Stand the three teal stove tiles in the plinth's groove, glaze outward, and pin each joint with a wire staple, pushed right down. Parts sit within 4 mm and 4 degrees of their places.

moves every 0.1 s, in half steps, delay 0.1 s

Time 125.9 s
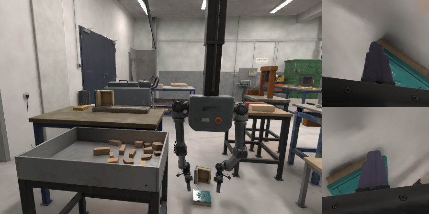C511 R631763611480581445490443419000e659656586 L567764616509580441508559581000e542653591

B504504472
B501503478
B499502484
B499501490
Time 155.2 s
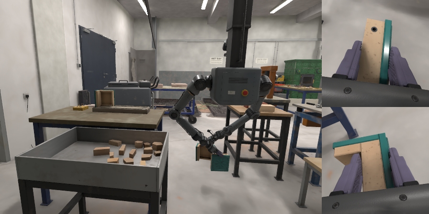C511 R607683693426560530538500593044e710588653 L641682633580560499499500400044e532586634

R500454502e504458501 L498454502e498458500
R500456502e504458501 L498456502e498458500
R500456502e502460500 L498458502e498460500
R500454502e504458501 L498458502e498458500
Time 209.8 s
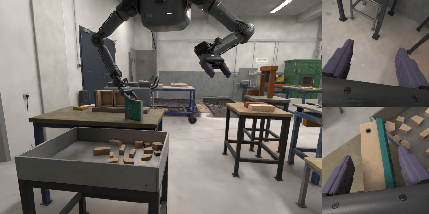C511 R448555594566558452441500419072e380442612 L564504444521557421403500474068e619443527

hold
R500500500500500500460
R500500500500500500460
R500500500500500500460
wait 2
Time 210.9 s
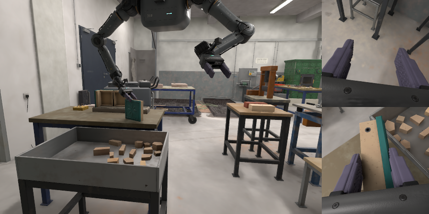C511 R448555594566558452441500419044e381442612 L564504444521557421403500474068e619443527

R500478500
R500464500
R498452502
R496442501
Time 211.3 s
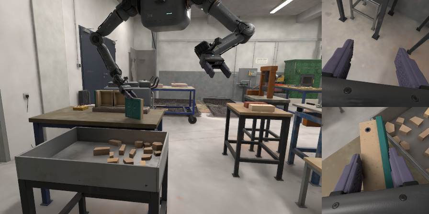C511 R449550594565559452441500419044e378439612 L564504444521557421403500474068e619443527

R498438500
R500448500
R500460500
R498476500
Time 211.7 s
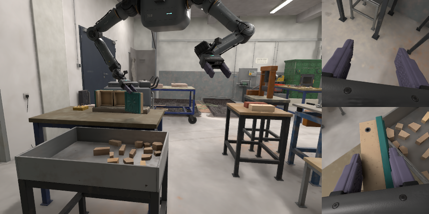C511 R448539594565559452441500419044e372430613 L564504444521557421403500474068e619443527

R498490502
hold
hold
hold
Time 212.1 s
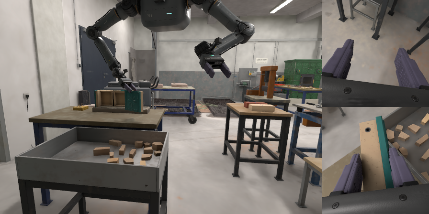C511 R448537594565558452441500419044e371428614 L564504444521557421403500474068e619443527

B499501495
B497504487
B495507478
B493509469
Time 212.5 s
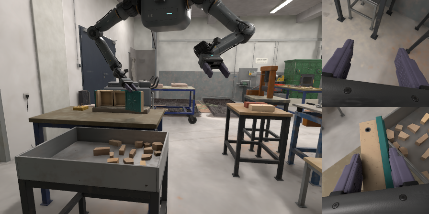C511 R450537595564558450439500421044e373428616 L562504443519557420403500477068e618443525

B491512461
B490514453
B488516446
B487518439
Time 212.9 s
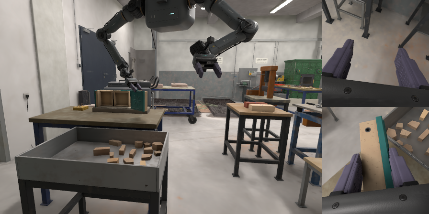C511 R457537603558558444431500428044e384428633 L552504439510557419401500487068e617443514

B486520434
B485522429
B484523425
B484524422
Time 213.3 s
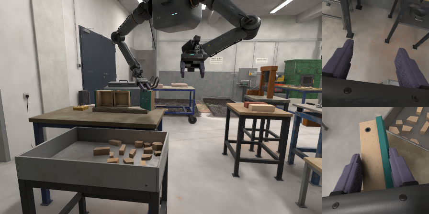C511 R475537616544558432416500446044e406428659 L530504434492557418401500510068e611444496

B484524421
B483525420
B483524420
B484524421
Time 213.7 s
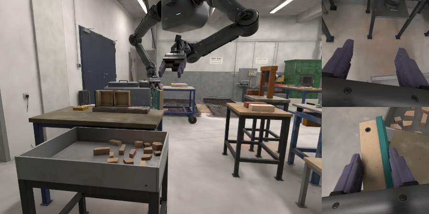C511 R493537624528558424406500465044e440428683 L509504435474557422405500531068e600444475

B484523423
B485522427
B485521432
B486520437
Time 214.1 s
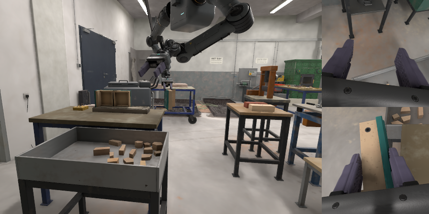C511 R516537628510558419401500488044e478428698 L486504441457557430415500553068e584444458

B488517443
B490515450
B491513457
B492510465
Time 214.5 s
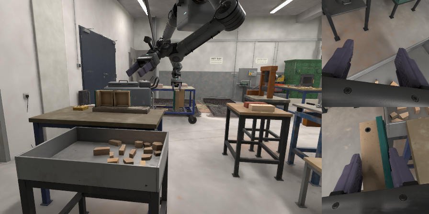C511 R534537627494558419400500507044e508428703 L469504449444557440427500568068e570444448

B494507474
B496505483
B498503492
hold
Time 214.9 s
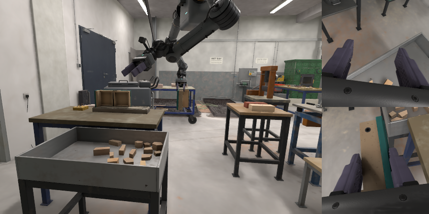C511 R541537626488558420401500514044e522428703 L463504453440557444432500573068e563443445

hold
hold
hold
R480494510500510500500
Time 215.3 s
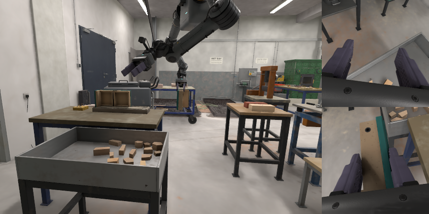C511 R541537626488558420401500514044e523428703 L463504453440557444432500573068e563443444

R459492518500522500500
R442492526500530500500
R436490527498532498500
R429490531498534500500
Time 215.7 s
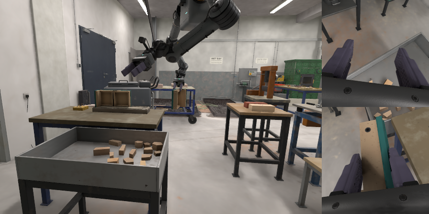C511 R532536630475559423405500531044e525427704 L464504453440557444432500573068e563443444

R429490533500536500500
R431490532500536500500
R433490530500536500500
R431490532500536500500
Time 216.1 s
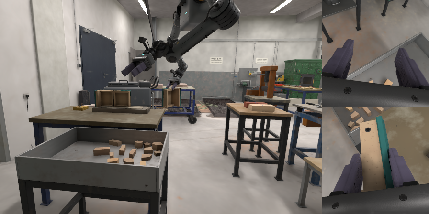C511 R516535637455558433417500556044e527426705 L464504453440557444432500573068e563443444

R431490532498536500500
R431492534498536500500
R433494532500536500500
R433494532500536500500
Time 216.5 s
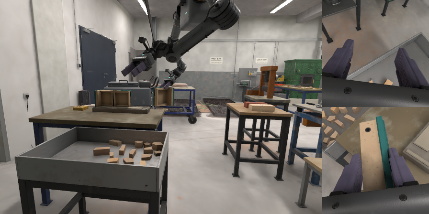C511 R501534644438559448436500576044e528426705 L464504453440557444432500573068e563443444

R433494534498536500500
R435496533498534500500
R436496535500534500500e488510492
R434498536500536500500
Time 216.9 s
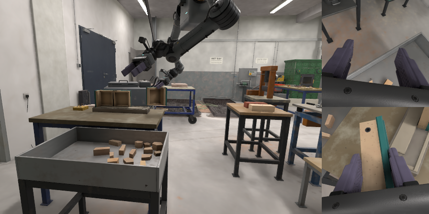C511 R487534651426559467459500591044e527427705 L464504453440557444432500573068e563443444

R433500534498536500500
R435500533498536500500
R437500533498534500500
R436502535500534500500
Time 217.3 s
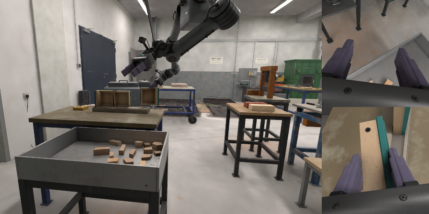C511 R472535659420559488486500599044e525429703 L464504453440557444432500573068e563443444

R440504535500534500500
R448504527498528502500
R455506521498520502500
R464508513500512500500
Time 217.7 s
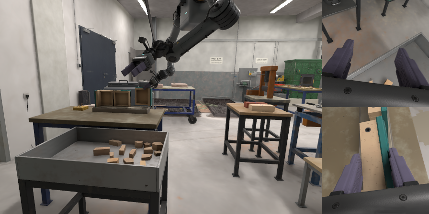C511 R461537665419558506507500600044e522433700 L464504453440557444432500573068e563443444

R469508508
R473510505
R476508503498500500500
R484502501
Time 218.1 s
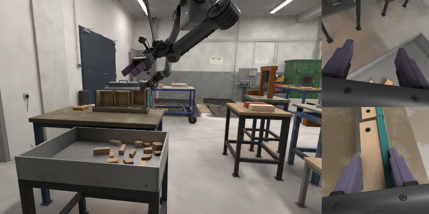C511 R453541667420559510512500599044e520435698 L464504453440557444432500573068e563443444

hold
hold
hold
R500496502
hold
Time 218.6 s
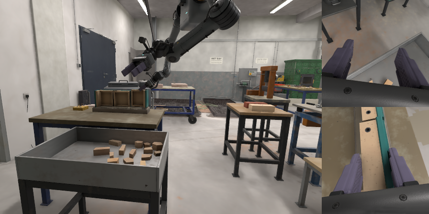C511 R452541667420559510512500599044e520435698 L464504453440557444432500573068e563443444

R498498502
R493500504
R490502502
R490504502
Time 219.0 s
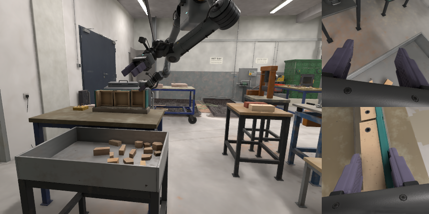C511 R451542668420559510512500599044e519436697 L464504453440557444432500573068e563443444

R495508503
R496508503
R500506500
R500506500
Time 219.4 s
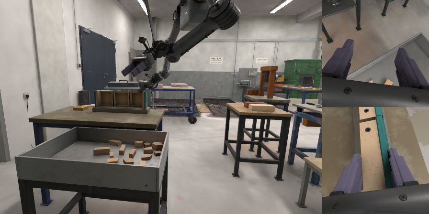C511 R450545668420559510512500599044e519437696 L464504453440557444432500573068e563443444

R500504500
hold
R502504500
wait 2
R502508500500500500524 L490482512502504498500
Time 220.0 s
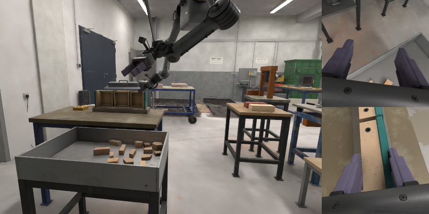C511 R449545668419558510512500599044e519438695 L463504453440557444432500573068e563443444

R502504500 L477460529503508495500
R502484500 L465440542505512493500
R502462500 L459430551507516493500
R498452502 L455422558508518490500
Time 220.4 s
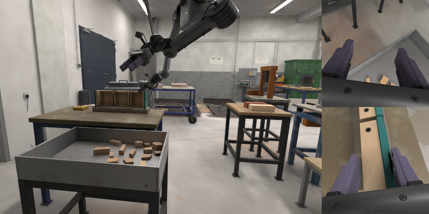C511 R450544668419558510512500599058e519437696 L459497459439560449436501577068e560442443

R500458502 L455420560508518490500
R500476500 L458424557506518491500
R500492500 L463434550507516493500
L473448536505512495500
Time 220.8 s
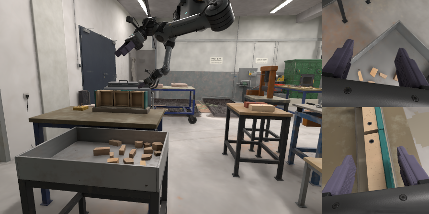C511 R450535668419558510512500599068e519431700 L450480471437567460447501585068e559447447

L481464526503508495500
L488480513502504498500
hold
hold
